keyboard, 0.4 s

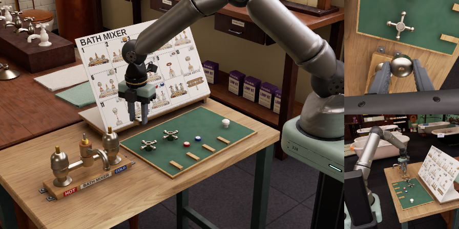R -116 705 1316, 1 100 0, 88 0 -47, 34. Base. Camera 1680, -1 47 89, 100 1 0

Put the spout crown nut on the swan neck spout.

> a77 r27 s46 q22 x34
